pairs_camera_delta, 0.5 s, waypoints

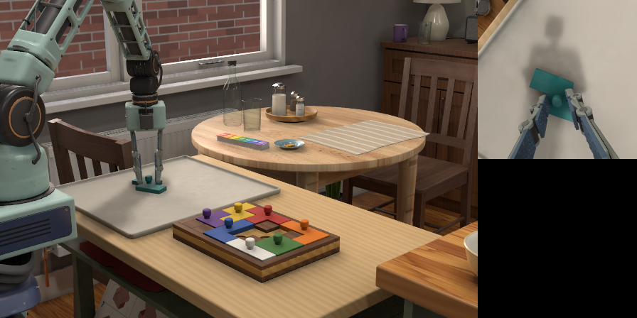R -228 38 1764, 1 96 28, 99 -6 16, 32. Base. Camera 578, -1 -96 -29

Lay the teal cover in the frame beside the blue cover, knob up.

position x=+1 y=+2 z=+0 rotation rx=+0.0 ry=+0.2 rz=+0.1 grip=-20 | base forward=+0 left=+0 turn_left=+0.0
